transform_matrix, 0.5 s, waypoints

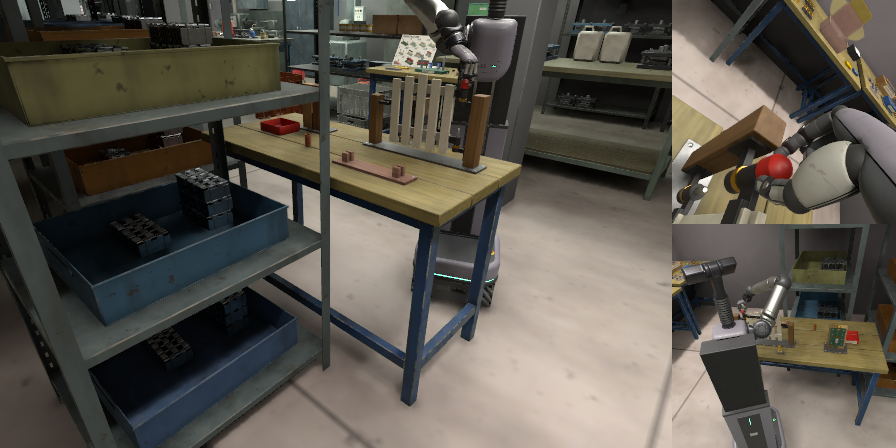R 474 -59 1073, 0 1 -100, 62 78 1, 10, tips 13 24 104, 12 56 105, 5 38 53, -8 37 47. Base. Camera 1908 -2 1273, -84 -29 -46, -33 94 1
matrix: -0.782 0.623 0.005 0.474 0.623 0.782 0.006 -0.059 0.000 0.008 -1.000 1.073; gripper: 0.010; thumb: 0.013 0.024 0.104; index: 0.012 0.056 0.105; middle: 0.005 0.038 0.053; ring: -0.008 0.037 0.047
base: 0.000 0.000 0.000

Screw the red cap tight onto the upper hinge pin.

matrix: -1.000 0.026 0.002 0.477 0.026 1.000 0.004 -0.061 -0.002 0.004 -1.000 1.072; gripper: 0.017; thumb: 0.013 0.019 0.104; index: 0.012 0.060 0.105
